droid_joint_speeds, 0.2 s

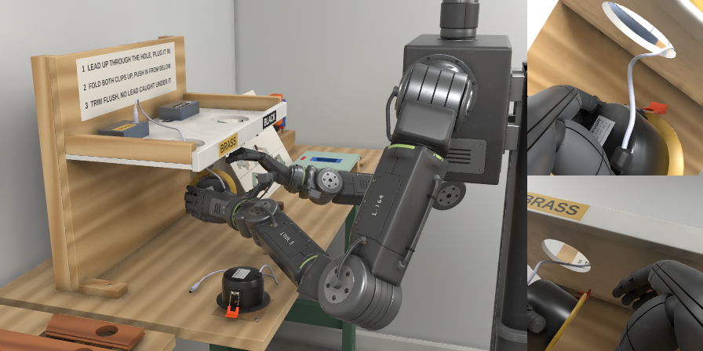R joints -3 23 -29 115 59 11 -29, 491 -48 191, 77 55 -31, 38 0 92, 71, tips 13 -3 104, 18 81 105, 3 81 105, -11 82 102, -24 82 89. L joints 12 32 -42 112 -35 -19 143, 518 31 177, 41 -90 -14, -91 -39 -17, 77, tips 12 4 104, 17 -89 104, 3 -83 107, -10 -83 102, -23 -83 88. Torso joints 843. Base. Camera 1 1207 588, 31 -91 -28, -95 -32 -1

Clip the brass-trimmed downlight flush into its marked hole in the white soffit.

[0.35, 0.50, -0.57, 0.00, 1.31, 0.58, -0.97, 0.12, 0.000, 0.000, 0.000, 0.000, 0.000, 0.000, 0.000, 0.000, 0.000, 0.000, 0.000, 0.000, 0.000, 0.000, 0.000, 0.00, 0.00, 0.00, 0.00, 0.00, 0.00, 0.00, 0.23, 0.000, 0.000, 0.000, 0.000, 0.000, 0.000, 0.000, 0.000, 0.000, 0.000, 0.000, 0.000, 0.000, 0.000, 0.000, 0.000, 0.000, 0.000, 0.00]
